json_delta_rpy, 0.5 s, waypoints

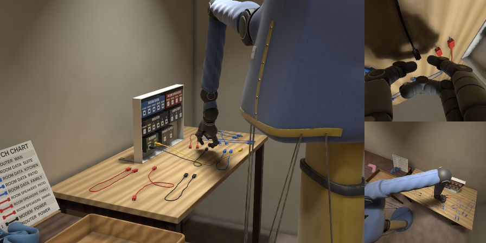R 95 -984 870, -6 -63 -77, 68 -59 43, 0, tips 0 -29 171, 15 13 178, -15 -25 119. Base. Camera 657 1393 1573, -17 -96 -23, -98 18 0

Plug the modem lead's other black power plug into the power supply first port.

{"arm": {"position": {"x": -1.4, "y": 2.5, "z": -22.9}, "rotation": {"roll": 0.1, "pitch": 0.2, "yaw": -0.5}, "thumb": {"thumb_x": 0.0, "thumb_y": 0.0, "thumb_z": -0.6}, "index": {"index_x": 0.0, "index_y": 0.0, "index_z": 0.1}, "middle": {"middle_x": 0.0, "middle_y": 0.0, "middle_z": -0.2}}}
